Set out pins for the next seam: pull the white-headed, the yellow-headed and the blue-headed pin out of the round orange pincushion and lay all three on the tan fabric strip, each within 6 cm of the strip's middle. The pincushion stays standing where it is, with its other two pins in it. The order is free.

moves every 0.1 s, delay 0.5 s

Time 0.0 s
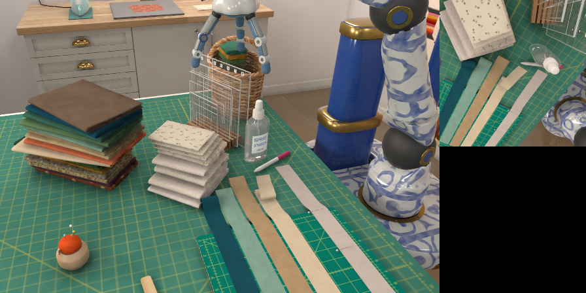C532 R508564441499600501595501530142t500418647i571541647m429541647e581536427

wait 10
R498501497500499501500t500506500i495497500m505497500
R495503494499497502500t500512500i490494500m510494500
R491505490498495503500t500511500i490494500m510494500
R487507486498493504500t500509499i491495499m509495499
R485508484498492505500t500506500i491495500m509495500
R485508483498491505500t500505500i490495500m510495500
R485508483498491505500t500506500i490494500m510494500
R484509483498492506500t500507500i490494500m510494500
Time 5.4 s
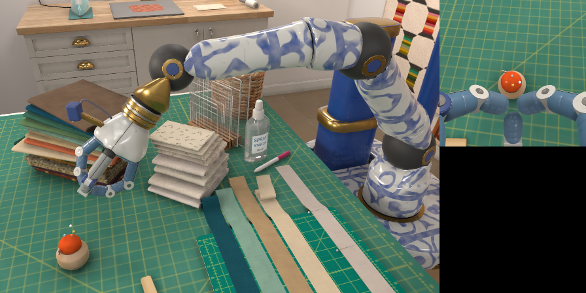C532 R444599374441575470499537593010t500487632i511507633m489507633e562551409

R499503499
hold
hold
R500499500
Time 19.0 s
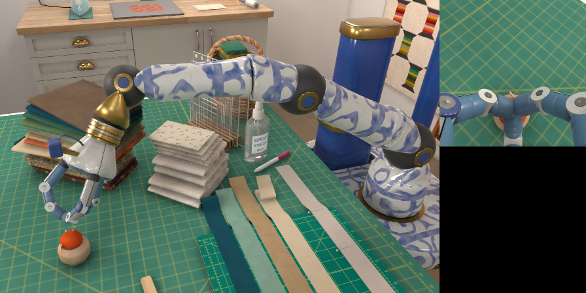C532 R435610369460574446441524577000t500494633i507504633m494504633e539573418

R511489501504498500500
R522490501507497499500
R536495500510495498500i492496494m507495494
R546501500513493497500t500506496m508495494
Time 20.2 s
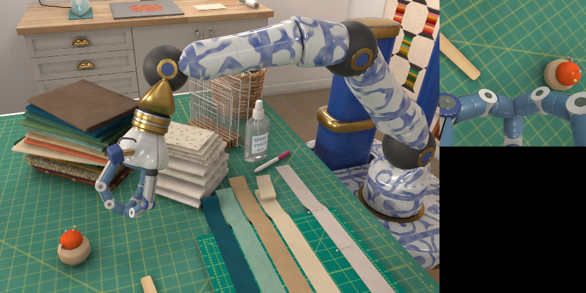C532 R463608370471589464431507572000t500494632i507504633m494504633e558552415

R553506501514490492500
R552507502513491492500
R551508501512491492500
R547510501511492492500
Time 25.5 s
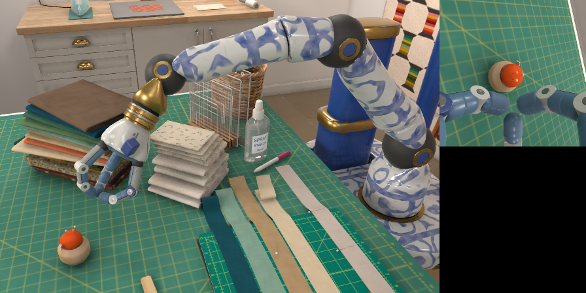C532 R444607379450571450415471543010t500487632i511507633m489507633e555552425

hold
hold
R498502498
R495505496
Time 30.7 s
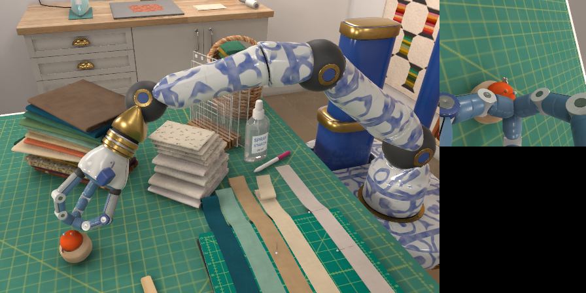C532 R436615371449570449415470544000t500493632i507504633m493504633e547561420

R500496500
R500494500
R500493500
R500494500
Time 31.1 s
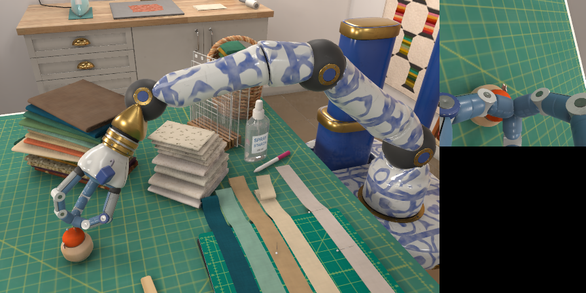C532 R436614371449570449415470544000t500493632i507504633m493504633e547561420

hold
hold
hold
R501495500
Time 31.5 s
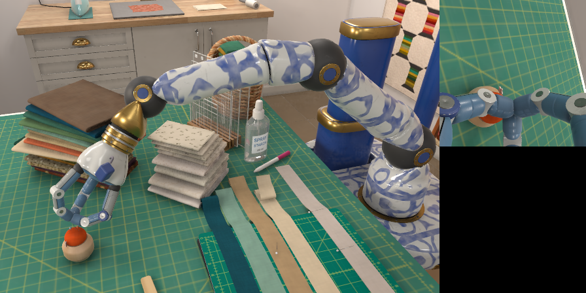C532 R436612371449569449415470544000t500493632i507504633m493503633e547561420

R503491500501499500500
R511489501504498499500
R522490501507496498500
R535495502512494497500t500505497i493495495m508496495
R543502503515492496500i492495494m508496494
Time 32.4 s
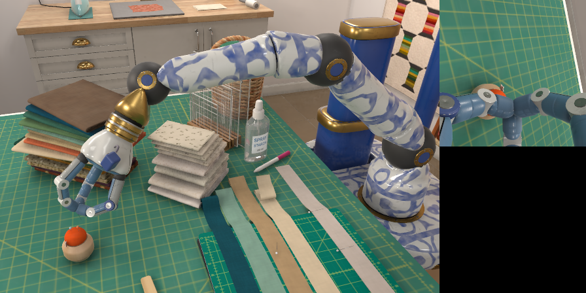C532 R441607371451573452414468539000t500493632i507504633m493503633e551557419

R548507504516489492500m510495492
R549507503516489492500
R549507503515489491500
R549507504514488490500
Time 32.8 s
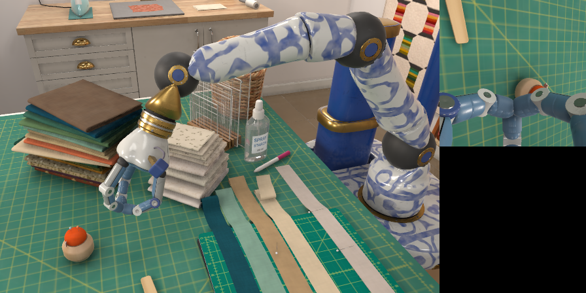C532 R461609373461585464408467521000t500493632i506504633m493503633e563547417

R549507503514488490500
R549507503514488490500
R548508503513488489500
R546510503512489489500
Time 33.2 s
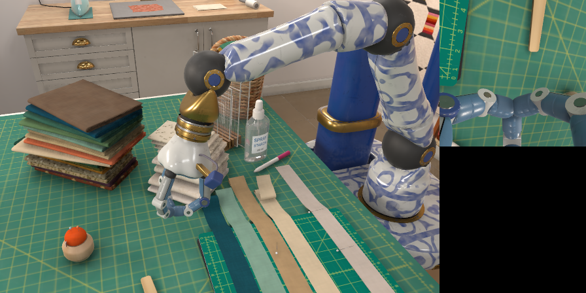C532 R485613375476595481403475496000t500493632i507504633m493503633e575540416

R541515503509492492500
R534520502506495494500
R525523502503497496500
R516524501
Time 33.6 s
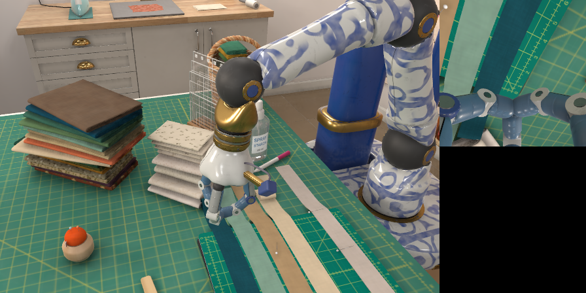C532 R503615377489599495403488478000t500493632i507504633m493503633e581538416

R509520499i491495493m509496493
R504514497t500505497i492495494m508496494
R501508498i493496495m507496495
R500504499
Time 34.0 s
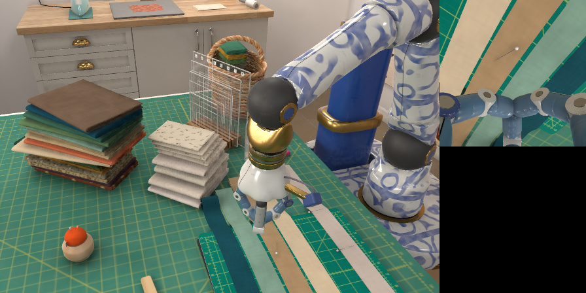C532 R521622378500600507406502466000t500493632i507504633m493503633e586536416

hold
hold
hold
Rt500502498i496497497m504498497
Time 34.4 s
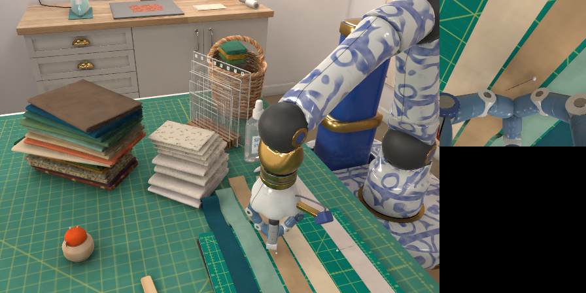C532 R525631378502600508406505465000t500493632i507504633m493503633e586537415

Rt500499500i500499500m501500500
Rt500494500i504502499m496503499
Ri505502499
Rm496503499
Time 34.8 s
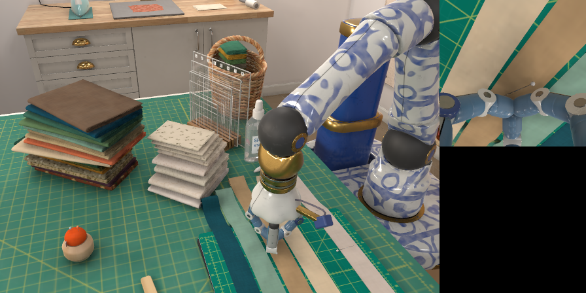C532 R525631378502600508406505465000t500493632i506504633m493503633e585537415

hold
R500498500
R500495500
R499490500
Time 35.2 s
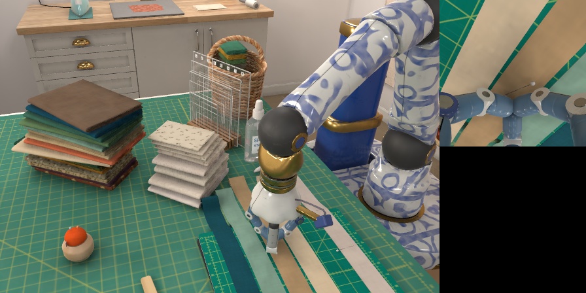C532 R525631378502600508406504465001t500491633i507504633m493504633e586537415

R498484500500501501500
R493481500500504502500
R485481499500508504500
R477485499500511506500
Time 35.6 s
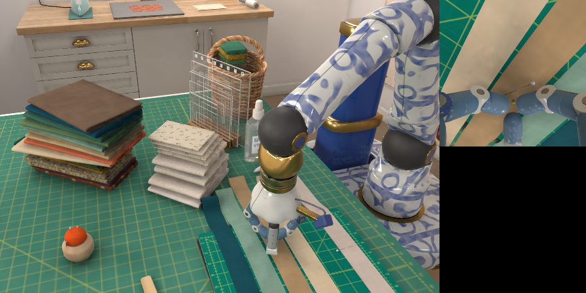C532 R525631378502600508406504465010t500487632i511506632m489507632e586537415

R471490499499514508500
R468493499498516509500
R467493499498517510500
R467493499498516510500
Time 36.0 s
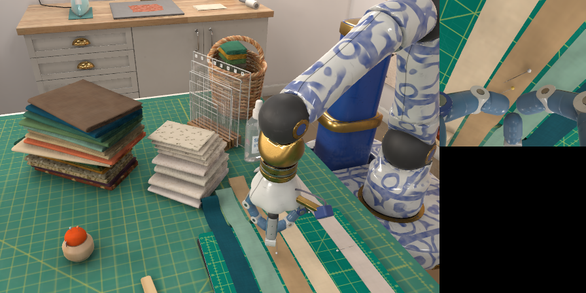C532 R524625378500600508406503467010t500487632i511506632m489507632e587536416

R468493499497516510500e490504496
R468493499496516510500
R468493499496516510500
R468494499495516510500
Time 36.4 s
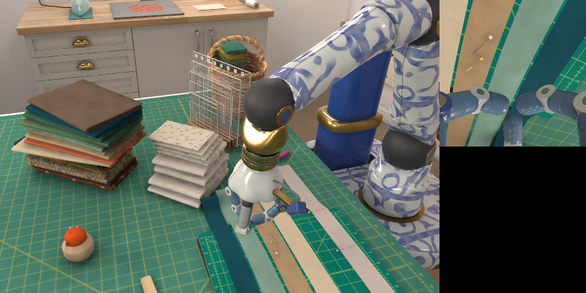C532 R512620377491599507401493487010t500487632i511506632m489507632e584537414

R467494499495516510500
R467493499494515509500
R468493499494515509500
R468493499493515510500
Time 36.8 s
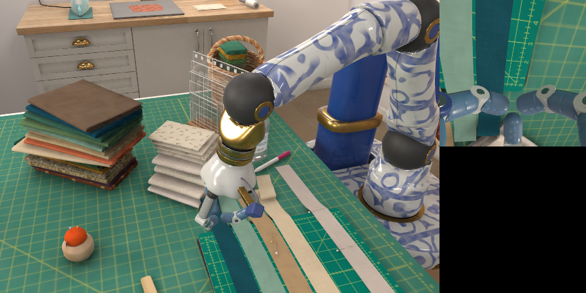C532 R497617377479598507403479512010t500487632i511506632m489507632e580539411

R467493499493515510500
R467493499493515509500
R467493499492515510500
R468494499491514510500
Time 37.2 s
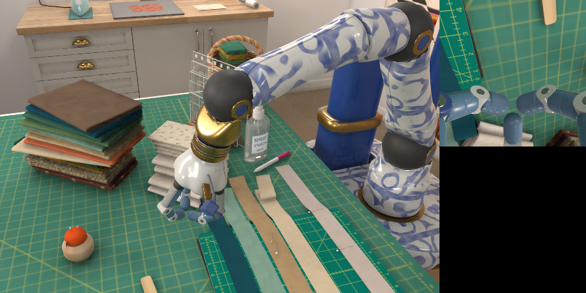C532 R483614376468595506412469536010t500487632i511506632m489507632e575543408

R468493500491514510500
R467494499491514509500
R467494499490514509500
R469497499491512508500
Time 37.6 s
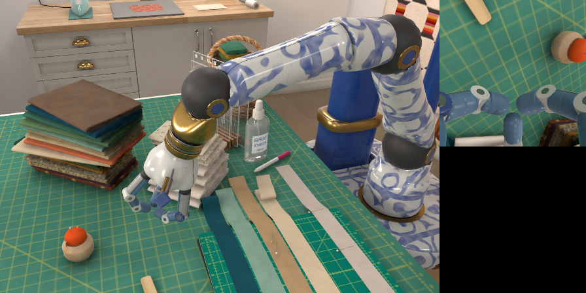C532 R469610376458590505428463558010t500487632i511506632m489507632e570547404

R472501500492510507500
R477508500494507505500
R482516501497503503500
R488517501
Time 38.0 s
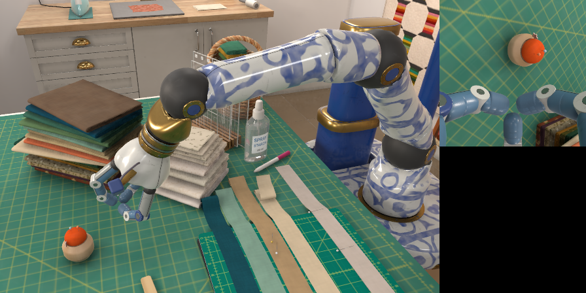C532 R455607376447585504447464577010t500487632i511506632m489507632e564553401

R493513500500500501500
R496508500
hold
hold
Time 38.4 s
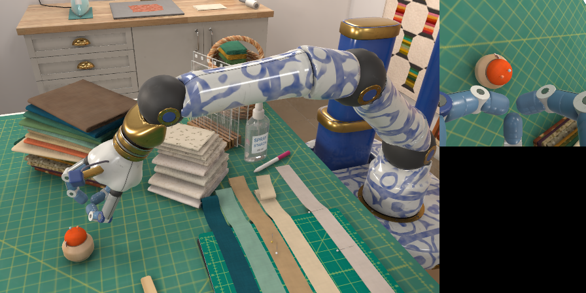C532 R442608375440580503463469588010t500487632i511506632m489507632e557560400

hold
hold
R497500497500501500500
R494501494
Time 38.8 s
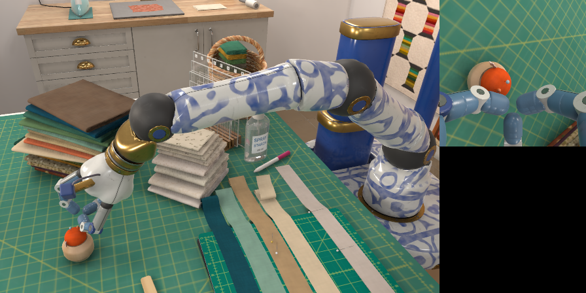C532 R438614375439579503464469588010t500487632i511506632m489507632e554563399

R492504492500502500500
R491505492
R494507495500502500500
R497508499
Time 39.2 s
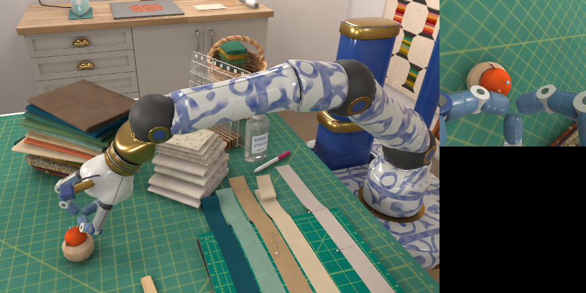C532 R438614375439579503464469588010t500487632i511506632m489507632e554563399

R499507500
R499505500
hold
hold
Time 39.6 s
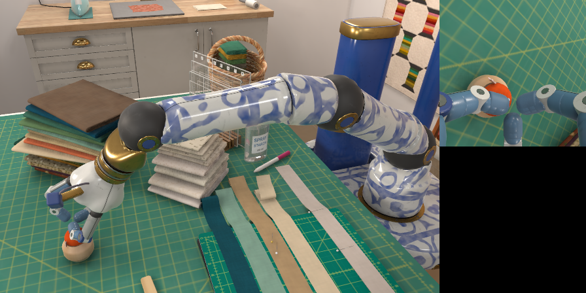C532 R435616372439579504466469589010t500487632i511506632m489507632e550569397

hold
hold
Rt500503500i498499500m502499500
Rt500505500i496498500m504498500
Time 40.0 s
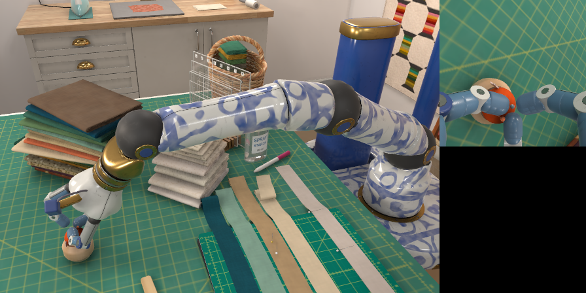C532 R434618372439579505467469589010t500487632i511506632m489507632e549572397

hold
Rt500505500i496498500m504497500
Rt500504500i496498500m504497500
Rt500504500i496498500m504497500
Rt500502498i498499498m502498498
Rt500504497i495497496m505497496
R500499499
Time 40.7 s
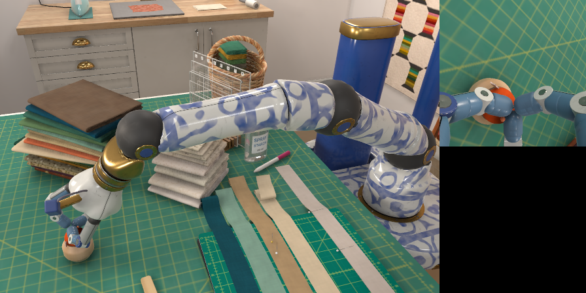C532 R434618372439579505467469589003t500492632i509505632m491505632e549572397

R500498499
R500498499
R500498500
R501498500t500505497i494496496m505497496
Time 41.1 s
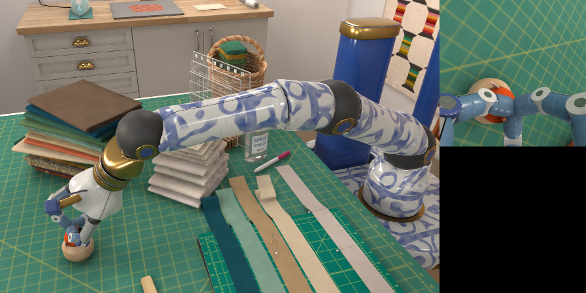C532 R434618372439579505467469589000t500493634i507504634m493504634e549571397

R501497499
hold
R500498499
Rt500505496i493496495m506497495
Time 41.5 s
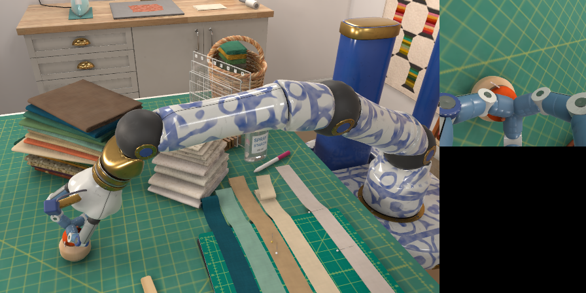C532 R434618372439579505467469589000t500493633i507504633m494504633e549572397

R500498500t500506496i492495494m507496495
R500497500
hold
R500498500
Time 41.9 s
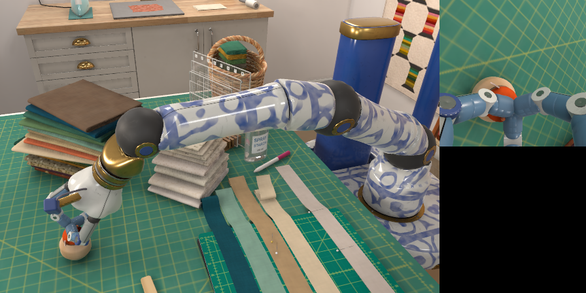C532 R434617372439579505467469589000t500494633i507504633m494504633e549572397

R500498500
R501498500
R501498500
R500498500
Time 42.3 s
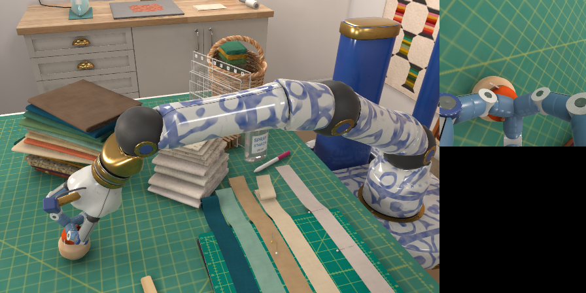C532 R434616371439579505467469589000t500494633i507504633m494504633e549572397

R500498500
R500498499
R500497499
R500498500
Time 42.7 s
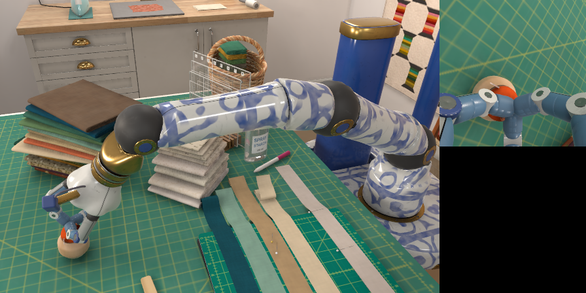C532 R434615371439579505467469589000t500494633i507504633m494503633e549572397

R500498501
R500498500
R500498500
R500498500
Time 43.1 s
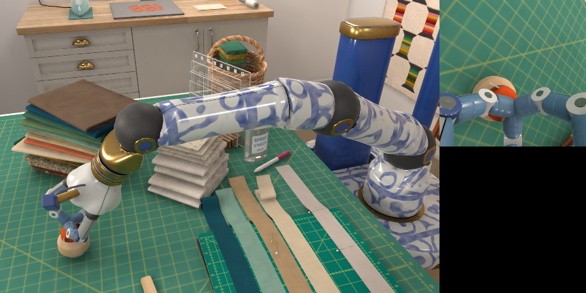C532 R434615371439579505467469589000t500494633i507504633m494503633e548572397

hold
R500498500
R500496500
R501495500
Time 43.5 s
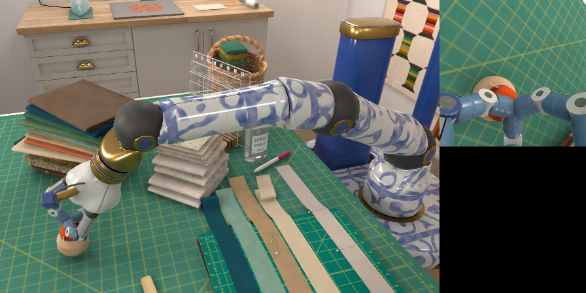C532 R434614371439579505467469589000t500494633i507504633m494503633e548572397

R500494500
R500493500
R500495501
hold
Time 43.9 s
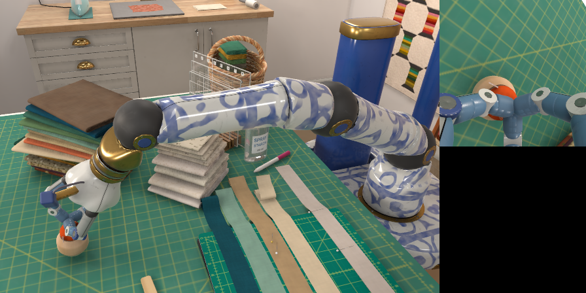C532 R434613371439579505467469589000t500494633i507504633m494504633e548572397

hold
hold
hold
R500495500
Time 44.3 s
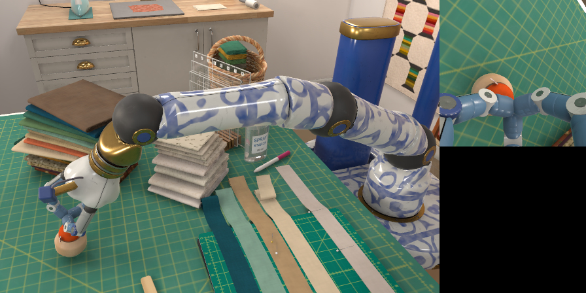C532 R434611371439579505467469589000t500494633i507504633m494504633e547573397

R502491500500499500500
R508489501502496498500
R515489502505494496500
R523494503507491494500
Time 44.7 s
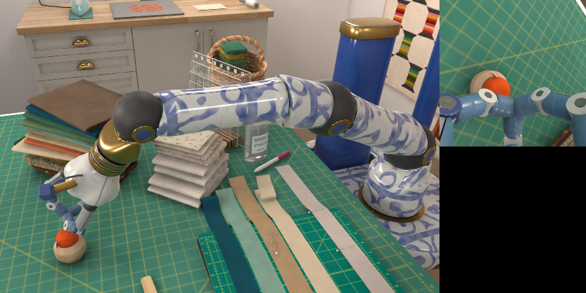C532 R434610371439579505467469589000t500494633i507504633m494504633e547573398

R530500504509488493500
R533503504509487492500t500507495i491495494m508495494
R534503505509486491500i491494493m509495493
R534504505509486490500t500508494i490494492m509494492
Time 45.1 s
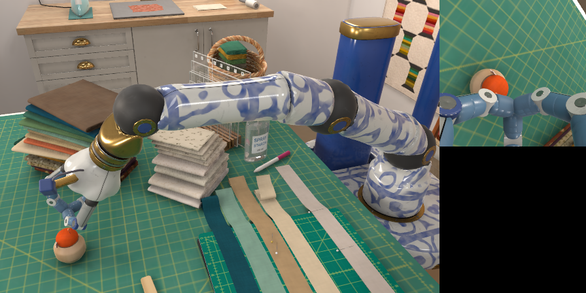C532 R436607371440580504465469588000t500494633i507504633m494504633e548571398

R534504505509486490500e514483510
R533504504508485490500
R533504505508485490500
R534504506507485490500
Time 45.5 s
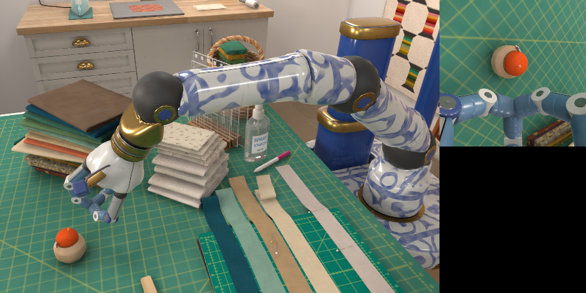C532 R447607373446584505448462577000t500494633i507504633m494504633e557560399

R533504505507485490500
R533504506506485490500
R533504505506485490500
R533504505505484490500
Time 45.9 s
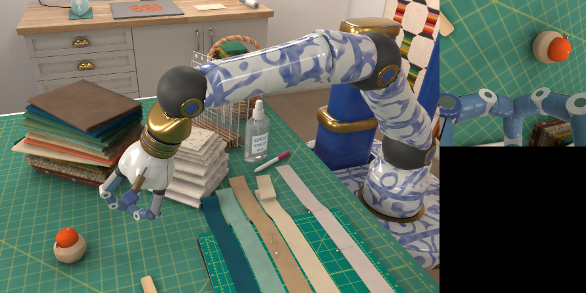C532 R462609375457590505428462558000t500494633i507504633m494504633e564552403

R533504505505484490500
R533504505504484490500
R533504505504484490500
R533504505503484490500
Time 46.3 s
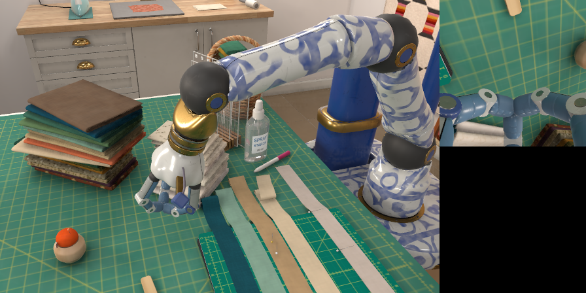C532 R477611378468594506412468536000t500494633i507504633m494504633e571546407

R533504505503484489500
R533504505502484489500
R533505505502484490500
R532508505501486491500
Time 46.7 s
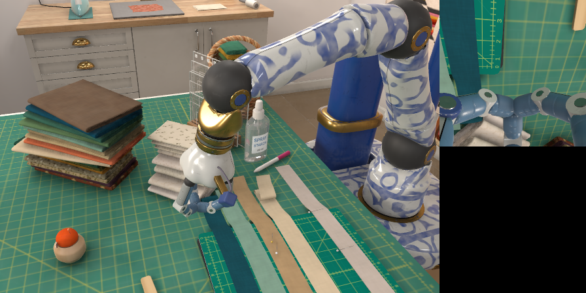C532 R492613380479598507403478512000t500494633i507504633m494504633e577541411

R530511505501488492500
R525517504501492494500
R521522503500496497500
R515523501t500507495i491495493m508495494
